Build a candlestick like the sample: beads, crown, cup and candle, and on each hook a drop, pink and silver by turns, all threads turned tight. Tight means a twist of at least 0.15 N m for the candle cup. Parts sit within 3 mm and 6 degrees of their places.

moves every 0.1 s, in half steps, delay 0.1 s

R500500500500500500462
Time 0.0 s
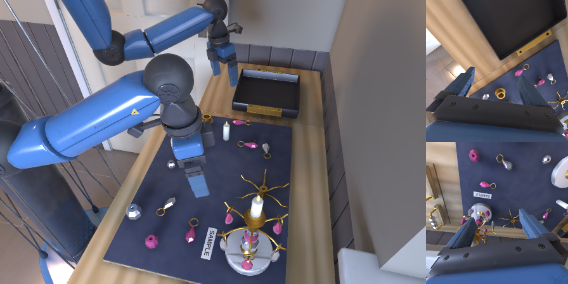C545 R494615341516599502487500599094e411586332 L512634461516599497555488417094e429592436

R490508501504516498500
R473520503512540497500
R459530505520562498500
R451538506526578499500 L498498500
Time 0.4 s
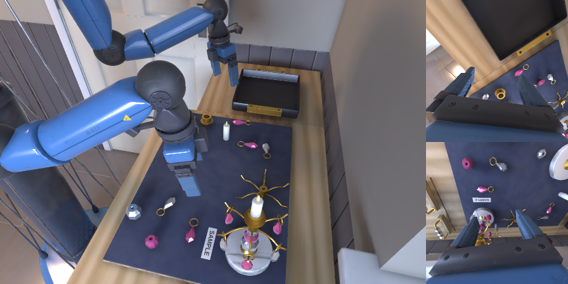C545 R489619342518598506514492599066e404589331 L512634461516599497555488417094e429592436

R445542506528586501500
R445544506530588504500
R447544506532588504500
R445544506532586506500
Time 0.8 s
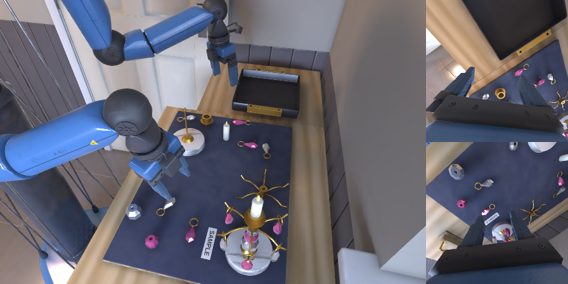C545 R477629343523596514571473565056e387593330 L512634461516599497555488417094e429592436

R445544508533584508500
R445542506535584510500
R445542506537584512500
R447542508537584514500
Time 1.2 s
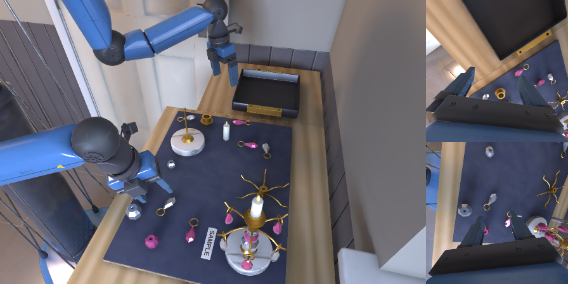C545 R465638345528593523596471502056e370593329 L512634461516599497555488417094e429592436

R447544506538584517500
R445544506538582517500
R451538506534572516500
R461530503528558515500
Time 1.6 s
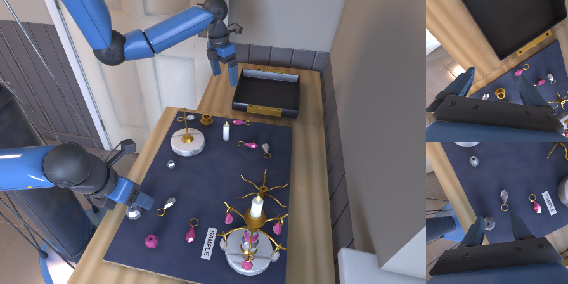C545 R454648346532590530580491441056e355591329 L512634461516599497555488417094e429592436

R475520503519538510500
R490508501
R498500500502502500500
hold
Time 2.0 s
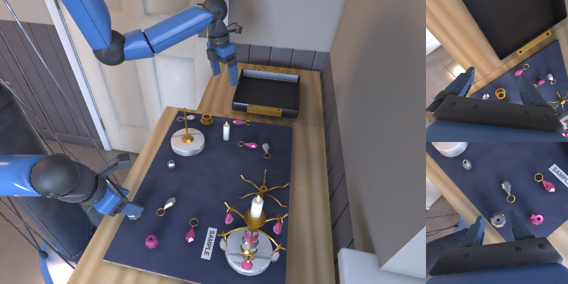C545 R451650346534588533569500428056e351590329 L512634461516599497555488417094e429592436

hold
R500510500
R500528500
R500538500500502500500
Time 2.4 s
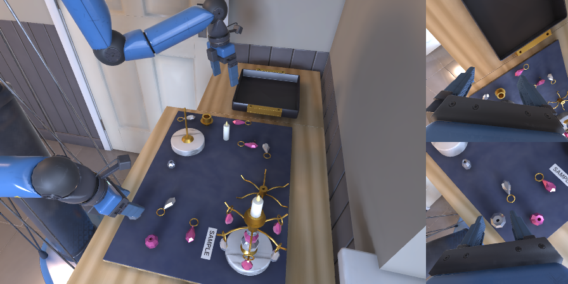C545 R451653346534588533570500428056e352590329 L512634461516599497555488417094e429592436

R502538500
R502532500
R500524500
R498514500
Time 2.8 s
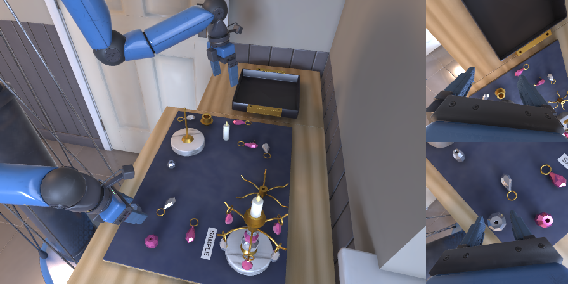C545 R451660346534588532569500428056e353591329 L512634461516599497555488417094e429592436

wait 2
R500500500500500500460
R500500500500500500460
R500498500500500500460
hold
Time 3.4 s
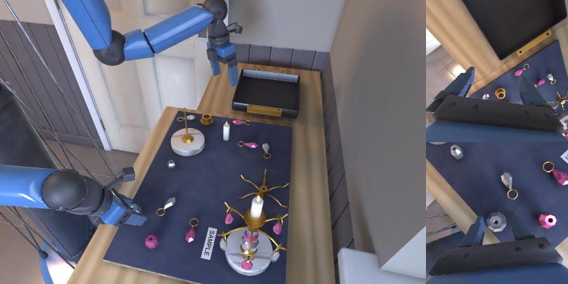C545 R451661346534588532569500428056e353591329 L512634461516599497555488417094e429592436

R500500500500500500460
R500500500500500500463
R500496500
R500474500
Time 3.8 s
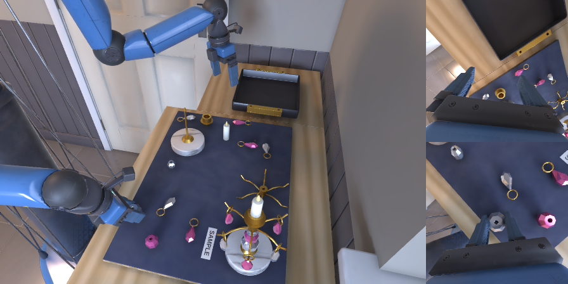C545 R451661346534588532569500428036e353591329 L512634461516599497555488417094e429592436

R503452508500498500500
R514444532498492500500
R527442558498486500500
R535446575500482502500
